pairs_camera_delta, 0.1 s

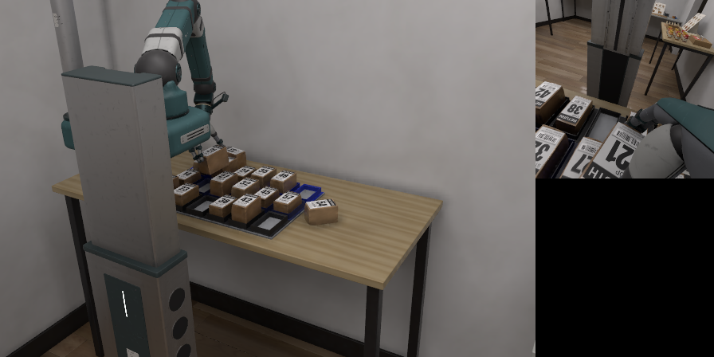R -193 -91 1940, 43 88 18, -63 44 -63, 93, tips 16 -7 125, 21 101 125, 5 100 125. Base. Camera 851, -3 -91 -40

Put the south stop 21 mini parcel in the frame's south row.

position x=-26 y=+33 z=+24 rotation rx=-3.3 ry=-10.4 rz=+0.7 grip=-15 thumb thumb_x=+1 thumb_y=+17 thumb_z=+3 index index_x=-1 index_y=-12 index_z=+3 middle middle_x=+0 middle_y=-6 middle_z=+0 | base forward=+0 left=+0 turn_left=+0.0
